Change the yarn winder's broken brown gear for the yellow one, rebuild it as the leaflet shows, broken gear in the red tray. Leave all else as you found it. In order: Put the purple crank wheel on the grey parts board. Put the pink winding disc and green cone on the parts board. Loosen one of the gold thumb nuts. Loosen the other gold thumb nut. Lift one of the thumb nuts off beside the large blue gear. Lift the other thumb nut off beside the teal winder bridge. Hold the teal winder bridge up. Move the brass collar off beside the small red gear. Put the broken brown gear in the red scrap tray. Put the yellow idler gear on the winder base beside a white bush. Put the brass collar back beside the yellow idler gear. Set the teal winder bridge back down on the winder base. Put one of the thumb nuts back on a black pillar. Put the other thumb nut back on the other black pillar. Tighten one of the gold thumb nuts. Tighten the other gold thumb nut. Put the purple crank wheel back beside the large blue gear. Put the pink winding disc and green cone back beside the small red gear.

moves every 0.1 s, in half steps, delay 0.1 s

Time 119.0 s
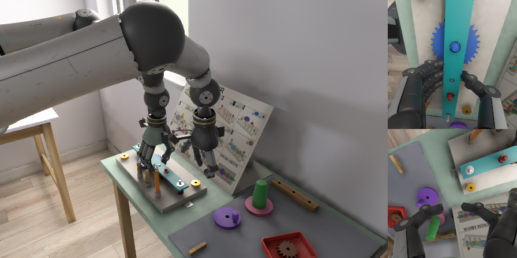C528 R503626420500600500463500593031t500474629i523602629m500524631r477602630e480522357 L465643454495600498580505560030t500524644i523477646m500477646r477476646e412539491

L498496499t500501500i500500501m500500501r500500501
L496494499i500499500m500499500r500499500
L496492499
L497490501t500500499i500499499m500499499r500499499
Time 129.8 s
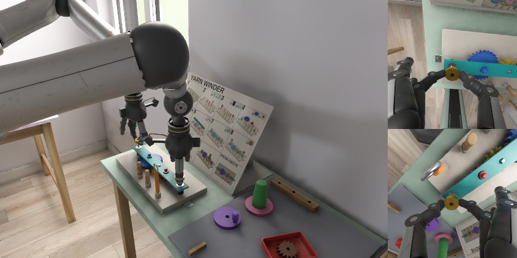C528 R486635426499600500497500600024t500477645i523586641m500518646r477586641e481530360 L445635480500600500560500420023t500521645i523419644m500481646r477421644e390522511

R499502504 L497500501e500512504
R497502501 L496504500e502520507
R498504499 L496506499e502522507
R498506499501500498500 L498506499
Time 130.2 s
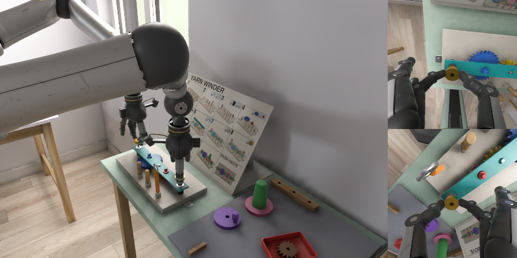C528 R486636427499600500497500600024t500477645i523586641m500518646r477586641e481530361 L445635481500600500560500420023t500521645i523422645m500481646r477422645e389524512

R496508499 L498508499
R496508499 L498508499
R499508497 L496508499
L498504499
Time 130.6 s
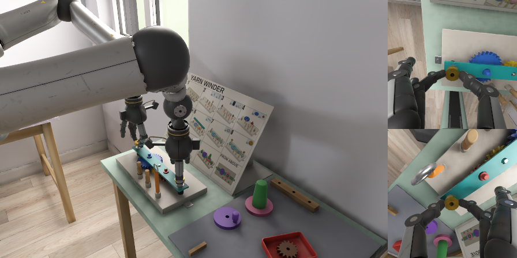C528 R486638427500600500497500600024t500477645i523586641m500518646r477586641e481531361 L445637481500600500560500420023t500521645i523422645m500481646r477422645e390526512

R498500499
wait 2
Rt500502499m500497499 Lt500495499m500507498
Rt500501500m500499500 Lt500499500m500501500
Rt500499500m500501500 Lt500501500m500499500
hold
Rt500499500m500501500 Lt500501500m500499500
Rt500498500m500501500 Lt500501500
Rm500501500 Lt500502500m500499500
hold
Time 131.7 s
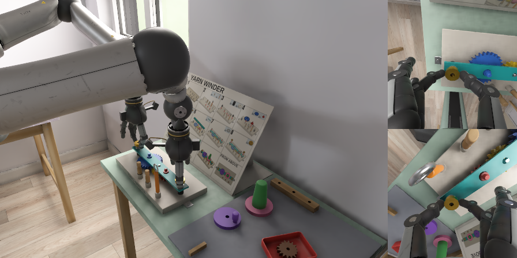C528 R486639427500600500497500600028t500475645i523586641m500520646r477586641e481532361 L445638481500600500560500420027t500523645i523422645m500478646r477422645e390527512

R509500493t500501500i500507495m500502500r500507495 L511498500
R531500482i500512492m500502500r500511492 L533498504i500488494m500499500r500488494
R534500490t500501500i500513491r500511493 L532500513i500484491r500487493
R519498516i500508494m500501500r500508494 L503500525i500487493r500487493
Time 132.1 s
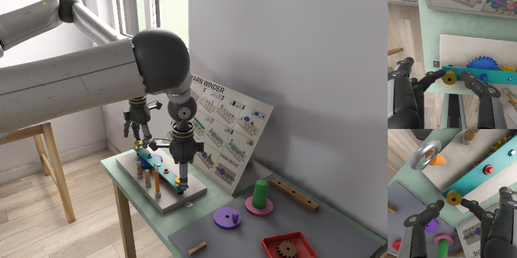C528 R490639425500600500497500600030t500475645i523594636m500523646r477594636e482532360 L450638482500600500560500420030t500525645i523416642m500477647r477416642e392527511

R477498530i500505496r500505496 L463498513i500489493r500488492
R431496518i500503497r500503498e496500522 L433498478i500491493r500490492
R426496490i500503497r500502498e500492496 L446498453i500493494r500492494
R456496470t500504499i500501499r500504496 L481498451502502501500r500495496
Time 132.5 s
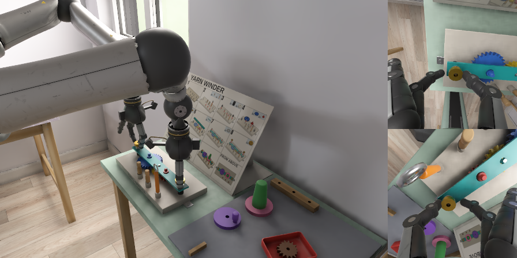C528 R484639428500600499497501600034t500471646i523601631m500523646r477599632e481532363 L442638481500600500560500420033t500528646i523402633m500477646r477403633e388527514

R514498465i500504496 L530498480
R566502479i500504496 L565500520i500498499r500499499
R571502507r500502499 L555500546r500498498
R541502533i500504496m500493499 L514498551
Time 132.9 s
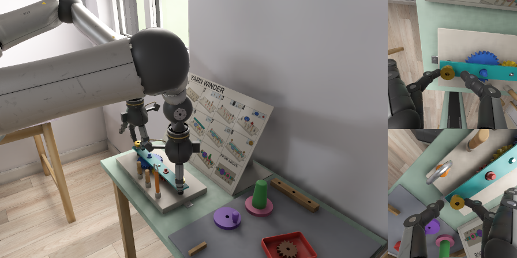C528 R489639424500600500497500600037t500475645i523600632m500530647r477602630e482532359 L449638480500600501560501420037t500525645i523398629m500471648r477400632e392528511

R482498540i500504496 L461500523r500497497
R430494519 L428496480i500498498m500501500
R426494486e500494496 L445494450r500497497e492492503
R454496464 L483498446
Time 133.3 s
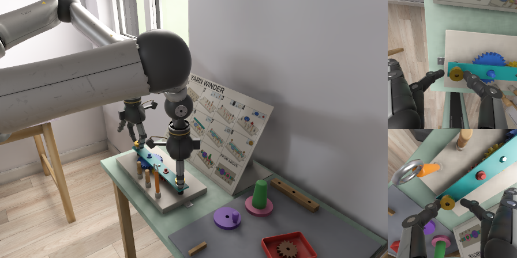C528 R484639429500600499497501600035t500470646i523600632m500523646r477603629e481533363 L442638481500600500560500420035t500530646i523399631m500477647r477400631e387527514

R513498458t500504499 L536498475
R566502479 L568502518
R573502512t500501500 L552502547
R542502534 L513498553
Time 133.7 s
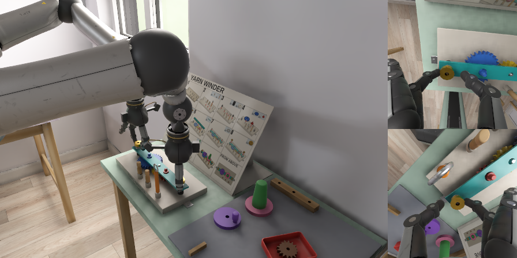C528 R489639424500600500497500600037t500475645i523600632m500529648r477603629e482532358 L449638480500600501560501420038t500525645i523399631m500470648r477400631e392528510

R482498540 L462498526m500505499
R428494519m500499500e494498526 L428496480m500502500
R426494486e500494496 L445496450
R454496464e505496472 L483498446
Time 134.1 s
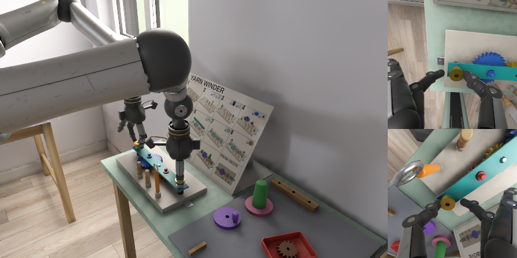C528 R484639429500600499497501600035t500470646i523600632m500523647r477603629e481532363 L442638481500600500560500420035t500529646i523399631m500477647r477400631e388527514

R514498458 L534498473
R568502480 L567502520
R571502511 L554502549
R540502535 L513498553m500507498
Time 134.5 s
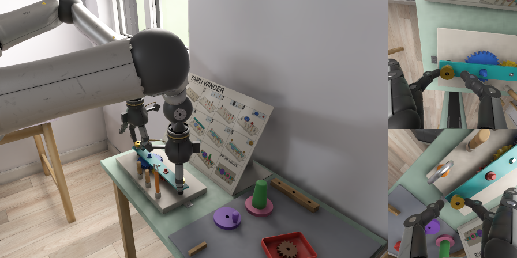C528 R489639424500600500497500600037t500475645i523600632m500530648r477603629e482532358 L449638480500600501560501420037t500525645i523399631m500470648r477400631e392528511

R482498540m500496499 L460498525e470494522
R429494517 L429496478e468486520
R424494485 L445494450e492494503
R456496465 L483498446
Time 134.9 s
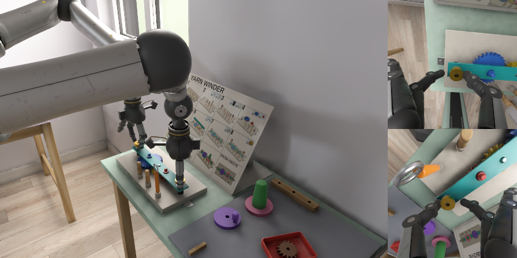C528 R484639429500600499497501600035t500470646i523600632m500523646r477603629e481533363 L442638481500600500560500420035t500530646i523399631m500477646r477400631e388526514

R514500460 L534500473
R566502479e502500490 L568502518
R572502509e497500518 L552500549
R542500534 L513498555
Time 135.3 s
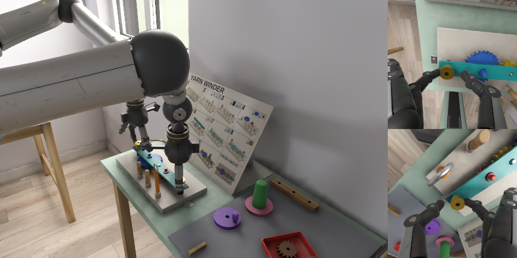C528 R489639424500600500497500600037t500475645i523600632m500529648r477603629e482532358 L449638480500600501560501420038t500525645i523399631m500470647r477400631e392527510

R482498540 L463498524
R430494519m500499500 L431496479
R424494485 L445496450
R454494464 L481498445
